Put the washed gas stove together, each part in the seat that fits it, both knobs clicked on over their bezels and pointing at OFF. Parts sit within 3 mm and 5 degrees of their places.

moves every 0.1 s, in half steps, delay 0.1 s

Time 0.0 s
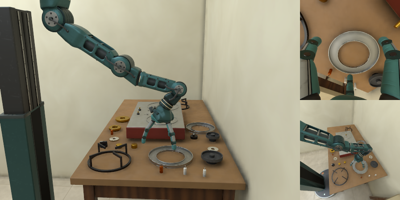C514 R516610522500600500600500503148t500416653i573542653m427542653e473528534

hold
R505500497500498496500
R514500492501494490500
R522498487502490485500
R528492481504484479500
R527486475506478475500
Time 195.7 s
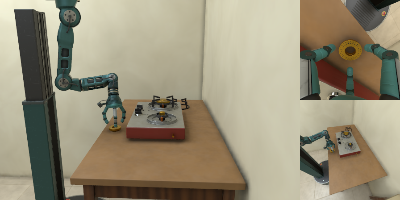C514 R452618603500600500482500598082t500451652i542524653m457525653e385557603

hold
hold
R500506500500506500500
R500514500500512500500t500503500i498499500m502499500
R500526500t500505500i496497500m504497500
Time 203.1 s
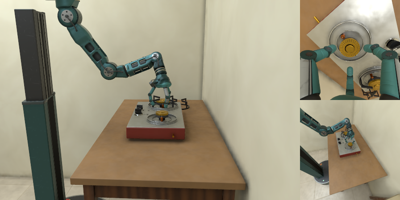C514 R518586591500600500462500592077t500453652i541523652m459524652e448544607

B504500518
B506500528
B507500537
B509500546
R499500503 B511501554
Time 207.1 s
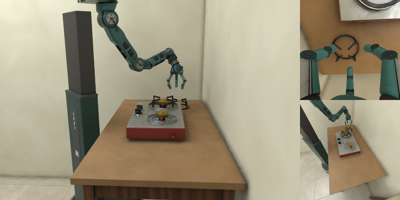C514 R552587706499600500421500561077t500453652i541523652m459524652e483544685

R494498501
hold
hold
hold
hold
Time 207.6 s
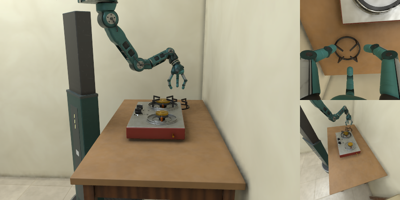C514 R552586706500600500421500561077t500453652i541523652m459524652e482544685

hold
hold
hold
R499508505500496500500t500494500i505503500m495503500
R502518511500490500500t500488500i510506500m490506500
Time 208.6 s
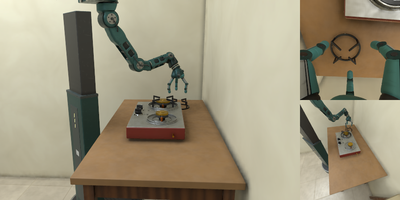C514 R552597712499600499412500547125t500428652i561535653m439535653e481544686

R501548525502480499500t500493500
R502538520501484497500
R503528512501490497500t500501500
R501514506500494500500t500501500
hold
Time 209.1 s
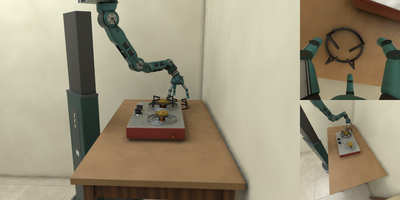C514 R553607717500600500406500534144t500420652i570540652m430540652e481544687

hold
hold
R499516498
R501530497t500503500i498499500m503498500
R501532497t500505500i496498500m505497500
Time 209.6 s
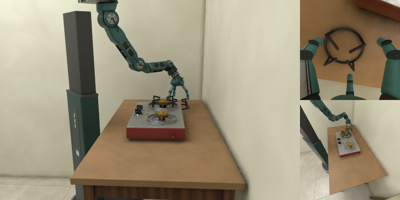C514 R553611717500600500406500533143t500420652i569540653m431540652e481543687

R502526499t500505500i496498500
R500518500t500504500i496498500m504498500
Ri496498500m504498500
Rt500502500i496498500m504498500
Rt500502500i496498500m504498500
Rt500503500i496498500m501500500
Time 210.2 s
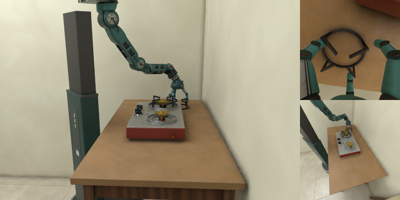C514 R553614717500600500406500533126t500427652i561535653m439535652e482543687

Rt500503500i496498500
Rt500504500i496498500
Rt500504500i496498500
Rt500504500i496498500
Rt500498500i496498500
Ri496498500
Ri496498500
Rt500499500i496498500
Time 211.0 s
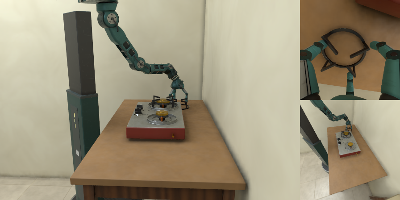C514 R553614716500600500406500533118t500429652i552530652m438536652e482543687

Ri496497500
Ri496497500
Rt500506500m505497501
Rt500512501i489494500m512493502
Rt500517501i482490499m519489502
R500496500i480488498m519489501
R500478500t500513500i477487497m517491500
R499452498i479488498m514493500
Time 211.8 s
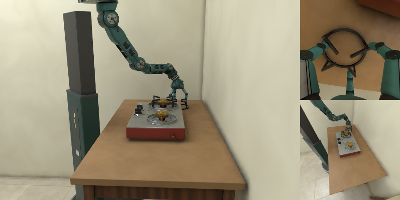C514 R553614716500600500406500533106t500438653i552530652m446531654e482543687

R499422494502502499500m514492499
R498404485500506500500t500511500
R497400467500512500500
R493406449500518500500
R490420429500524500500
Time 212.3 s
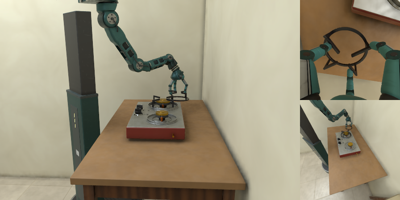C514 R552590710500600500409500541101t500442653i554531652m451528653e480545684

R489432416500530500500
R486446406498534501500
R483456401498536501500
R481462397498536501500
R478468397500536500500
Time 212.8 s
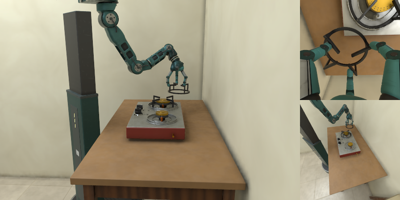C514 R548577688501600500423500564101t500442653i554531652m451528653e479548676

R476474398500538500500
R476478398498538501500
R474484397498536501500
R471488401498536501500
R470490402498538501500
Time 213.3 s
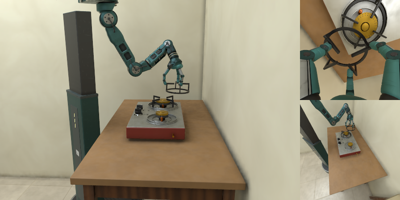C514 R542571661500600500449500586101t500442653i554531652m451528653e478550666

R470494402500536500500
R467498401500536500500
R464500400498536501500
R463504403498536501500
R462508404498538501500
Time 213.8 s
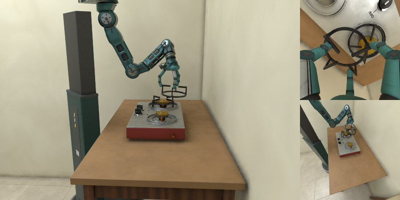C514 R532571632500600501484499599101t500442653i554531652m451528653e476551656

R460514405498538501500
R458518406497536499500
R455526405499536498500
R455534408500534500500
R459544415498532501500
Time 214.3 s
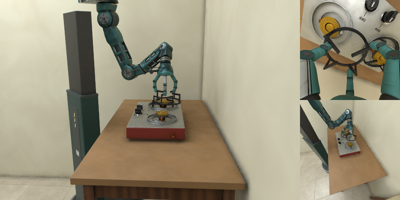C514 R522576609500600501515499599101t500442653i554531652m451528653e471552647

R464552428497528499500
R474552453497520499500
R486546476498510501500
R495526491
hold
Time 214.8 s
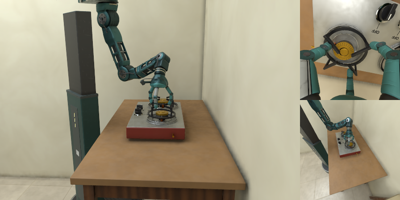C514 R515590595499600500533500595101t500442653i554531652m451528653e467553644

R501498502499500498500
hold
R500498500
R502498496500502500500
R503500493
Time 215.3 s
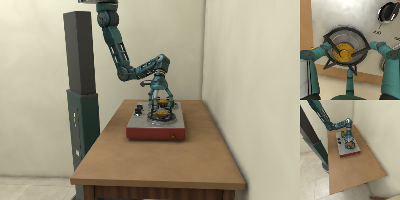C514 R515590595500600500533500594101t500442653i554531652m451528653e467553644

R502502496
R502506499
R500508500
R498510501
R498510501
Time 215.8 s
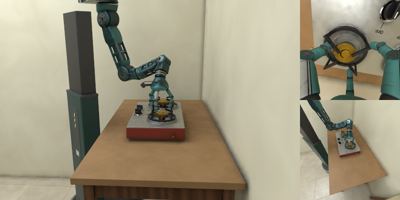C514 R515591594500600500534500594101t500442653i554531652m451528653e467552644

R500508500
R500508500499502498500
R500508500
hold
hold
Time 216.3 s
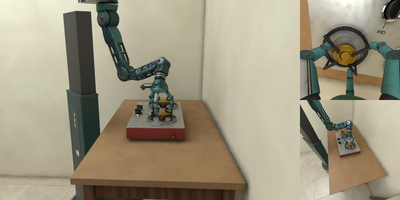C514 R515594594501600500535500594101t500442653i554531652m451528653e467553645

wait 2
R498500501
hold
R498502501t500507500m509495500
Rt500501500i485491500m503498500
R498500501t500492500i499499501m493504500
Rt500485499i508505500m486508499
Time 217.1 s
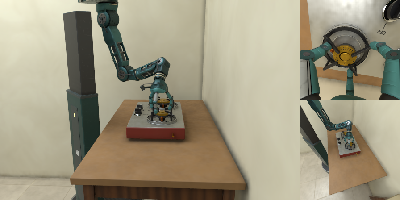C514 R515594594501600499534500594103t500441653i554531652m450529653e466553645

Rt500484499i510506500m485509499
Ri510506500
R500496500t500497500i505503500m496502500
R498480504500496500500i501500500m499500500
R492462507500492500500
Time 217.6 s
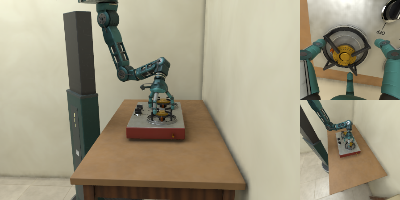C514 R515592594501600500533500594132t500426653i565537653m436537653e466553645

R482448517501484502500
R471440526501474502500
R464438533500466500500
R461440532500464500500
R468450528500470500500
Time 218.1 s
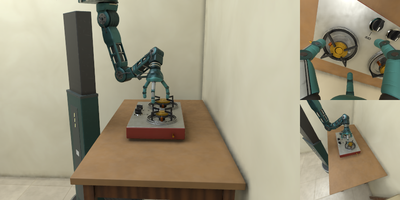C514 R506576602501600500507500600131t500426653i564537653m436537653e461555648

R476466522500480500500
R488482512501488502500
R497494502501496502500
R502500499
hold
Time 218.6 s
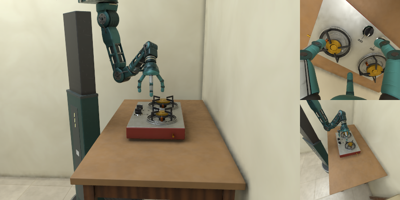C514 R504572604500600500500500600131t500426653i564537653m436537653e460555649

hold
hold
hold
hold
hold
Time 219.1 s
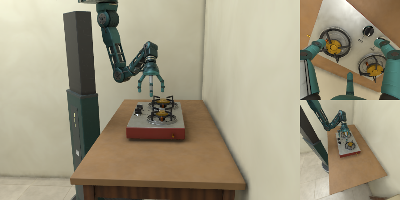C514 R504572604500600500500500600131t500426653i564537653m436537653e460555649

hold
hold
hold
hold
hold
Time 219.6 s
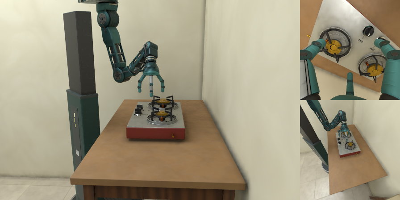C514 R504572604500600500500500600131t500426653i564537653m436537653e460555649

done
